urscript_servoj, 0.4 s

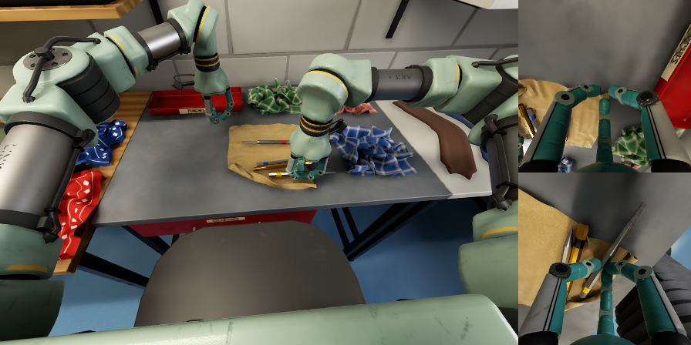R joints 99 38 -93 122 -117 107 54, 407 -144 807, 0 0 -100, -100 7 0, 6, tips 0 -15 145, 6 7 143, -6 8 143. L joints 99 10 -94 54 -119 114 48, 626 80 840, 0 0 -100, 75 66 0, 15, tips 0 16 146, 14 -7 147, -13 -8 147. Torso joints 178. Base. Head -5 51. Camera 102 -7 1207, 62 -5 -78, -8 -100 0
servoj([1.7263, 0.6603, -1.6211, 2.1362, -2.0468, 1.8728, 0.9401]) # right
rq_move(243) # right
set_thumb([0.000, -0.015, 0.145]) # right
set_index([0.006, 0.007, 0.143]) # right
set_middle([-0.006, 0.008, 0.143]) # right
servoj([1.7282, 0.1777, -1.6366, 0.9459, -2.0828, 1.9916, 0.8342]) # left
rq_move(229) # left
set_thumb([0.000, 0.016, 0.146]) # left
set_index([0.014, -0.007, 0.147]) # left
set_middle([-0.013, -0.008, 0.147]) # left
set_torso([0.178])
set_base([0.000, 0.000, 0.0000])
set_head([-0.0817, 0.8970])

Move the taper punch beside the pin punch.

servoj([1.7734, 0.6669, -1.6139, 2.0889, -2.0096, 1.9015, 0.8725]) # right
rq_move(255) # right
set_thumb([0.000, -0.003, 0.138]) # right
set_index([-0.005, -0.003, 0.134]) # right
set_middle([0.004, -0.002, 0.134]) # right
rq_move(228) # left
set_thumb([0.000, 0.016, 0.147]) # left
set_index([0.013, -0.008, 0.147]) # left
set_middle([-0.014, -0.008, 0.147]) # left
